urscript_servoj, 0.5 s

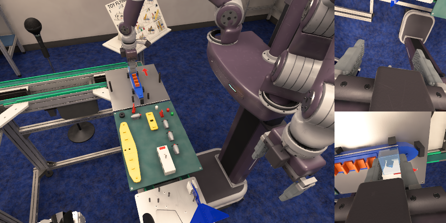R joints 27 47 22 88 0 23 -27, 429 -379 1005, -1 0 -100, 0 -100 0, 35. L joints 48 0 15 122 0 43 -48, 253 398 1235, 0 0 -100, 0 -100 0, 94. Torso joints 906. Base. Camera 563 522 1685, -23 -62 -75, -95 32 3
servoj([0.4764, 0.8173, 0.3768, 1.5434, -0.0060, 0.4088, -0.4680]) # right
rq_move(159) # right
servoj([0.8327, -0.0020, 0.2608, 2.1331, 0.0000, 0.7506, -0.8327]) # left
rq_move(0) # left
set_torso([0.906])
set_base([0.000, 0.000, 0.0000])

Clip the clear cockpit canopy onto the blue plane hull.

servoj([0.4770, 0.8351, 0.3808, 1.5321, -0.0061, 0.3976, -0.4686]) # right
rq_move(173) # right
servoj([0.8302, -0.0018, 0.2608, 2.1329, -0.0011, 0.7509, -0.8295]) # left
set_base([0.000, 0.000, 0.0001])
